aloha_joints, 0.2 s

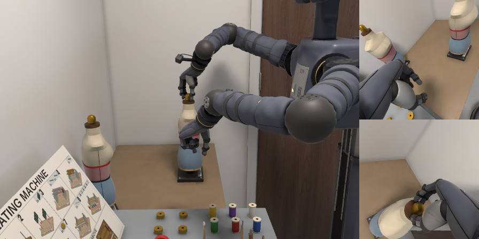R joints 113 44 -107 118 75 -105 127, 492 -236 355, 0 0 -100, 53 -85 0, 29, tips 13 24 124, 24 68 125, 6 68 124, -10 41 56, -22 42 51. L joints 84 59 -93 122 75 -46 36, 460 121 263, -15 -21 -97, -82 57 0, 10, tips 14 -29 124, 15 -65 126, 6 -44 74, -10 -40 66, -21 -39 60. Torso joints 716. Base. Camera 488 1151 680, 3 -96 -29, -100 -2 -3
[1.470, 1.038, -1.617, 2.131, 1.317, -0.811, 0.636, 0.11, 0.014, -0.029, 0.124, 0.015, -0.065, 0.126, 0.006, -0.044, 0.074, -0.010, -0.040, 0.066, -0.021, -0.039, 0.060, 1.972, 0.764, -1.864, 2.056, 1.315, -1.836, 2.217, 0.30, 0.013, 0.024, 0.124, 0.024, 0.068, 0.125, 0.006, 0.068, 0.124, -0.010, 0.041, 0.056, -0.022, 0.042, 0.051, 0.716, 0.000, 0.000, 0.000]

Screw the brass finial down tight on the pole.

[1.470, 1.038, -1.618, 2.131, 1.318, -0.810, 0.636, 0.11, 0.014, -0.029, 0.124, 0.015, -0.065, 0.126, 0.006, -0.044, 0.074, -0.010, -0.040, 0.066, -0.022, -0.039, 0.059, 1.971, 0.763, -1.864, 2.054, 1.318, -1.838, 2.214, 0.33, 0.014, 0.023, 0.124, 0.024, 0.070, 0.125, 0.006, 0.070, 0.125, -0.010, 0.040, 0.060, -0.021, 0.041, 0.054, 0.716, 0.000, 0.000, 0.000]
